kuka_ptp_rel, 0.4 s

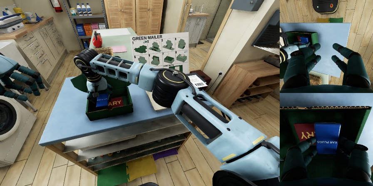R joints 91 -9 -83 48 -98 92 147, 549 73 950, 10 0 -100, 0 100 0, 50, tips 18 -32 131, 19 35 131, -19 34 131, -19 -33 131. L joints 96 56 -66 86 -74 111 128, 485 275 1100, -1 -27 -96, 0 96 -27, 29, tips 19 23 131, 19 -22 131, -19 -23 131, -19 22 131. Torso joints 645. Base. Camera 134 -19 1349, 69 -18 -70, -25 -97 0

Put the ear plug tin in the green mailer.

R: PTP_REL {A1 -2.62, A2 0.51, A3 -1.58, A4 0.73, A5 -1.14, A6 -2.54, A7 0.39}
R: GRIP(35.5)
L: GRIP(29.5)
